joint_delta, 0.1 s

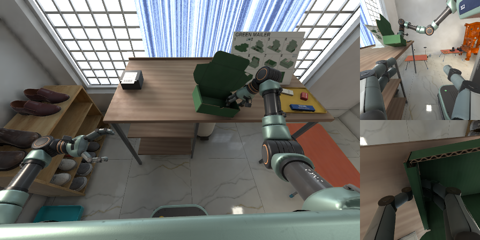R joints 41 19 71 37 -103 -85, 635 -302 802, 18 34 -92, 6 93 36, 4, tips 0 -11 144, 12 9 143, -12 11 145. L joints -4 47 82 135 -94 -17, 397 294 837, 2 -100 -4, -99 -2 -14, 98, tips 0 58 145, 12 -57 146, -12 -58 147. Torso joints 586. Base. Head -2 52. Camera 128 -2 1340, 61 -2 -79, -3 -100 0

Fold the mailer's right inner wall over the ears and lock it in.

R510516477508509489496t500510496i500487493m500488495 L500503493502493496501t500500500i500500500m500500500 B500500500 E500501
